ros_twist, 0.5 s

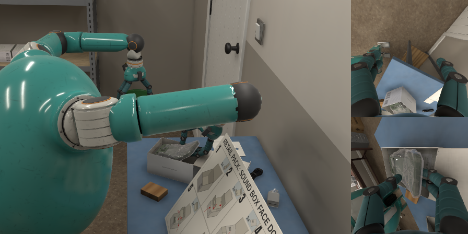R 435 -45 107, -29 49 -82, 49 -65 -57, 33, tips 0 -25 145, 12 26 146, -12 24 146. L 437 331 121, 0 -1 -100, 100 2 0, 118, tips 0 68 146, 12 -67 147, -12 -67 147. Base. Camera -297 -1015 834, 51 73 -46, 83 -55 4

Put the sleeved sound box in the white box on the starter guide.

right_twist: {linear: {x: 0.018, y: -0.025, z: 0.008}, angular: {x: -0.34, y: -0.21, z: 0.00}}
right_gripper: {position: 0.033}
right_thumb: {thumb_x: 0.000, thumb_y: 0.000, thumb_z: 0.000}
right_index: {index_x: 0.000, index_y: -0.003, index_z: 0.000}
right_middle: {middle_x: 0.000, middle_y: 0.000, middle_z: 0.000}
left_twist: {linear: {x: 0.000, y: 0.000, z: 0.000}, angular: {x: 0.00, y: 0.00, z: 0.00}}
left_gripper: {position: 0.118}
left_thumb: {thumb_x: 0.000, thumb_y: 0.000, thumb_z: 0.000}
left_index: {index_x: 0.000, index_y: 0.000, index_z: 0.000}
left_middle: {middle_x: 0.000, middle_y: 0.000, middle_z: 0.000}
cmd_vel: {linear: {x: 0.000, y: 0.000}, angular: {z: 0.000}}
